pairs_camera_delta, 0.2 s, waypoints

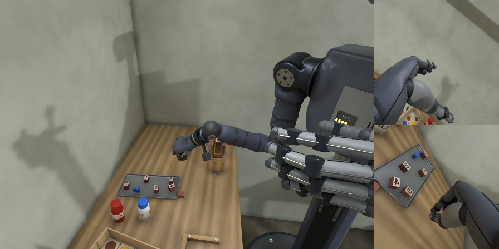R -25 150 978, -6 62 78, -100 -4 -4, 0, tips 15 39 125, 17 50 125, 7 43 73, -10 41 65, -21 39 59. L 145 10 270, -59 -28 76, 80 -12 59, 96, tips 15 12 123, 21 -106 124, 4 -106 125, -13 -107 122, -28 -104 102. Base. Camera 737, -1 -86 -51

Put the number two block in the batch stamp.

R: position x=-4 y=+41 z=-29 rotation rx=+8.4 ry=-31.1 rz=-18.0 thumb thumb_x=+0 thumb_y=+3 thumb_z=-1 index index_x=-1 index_y=+1 index_z=+0 middle middle_x=+0 middle_y=+0 middle_z=+0 ring ring_x=+0 ring_y=+0 ring_z=+0 little little_x=+0 little_y=+0 little_z=+0 | L: position x=+0 y=+0 z=+0 | base forward=+0 left=+0 turn_left=+0.0
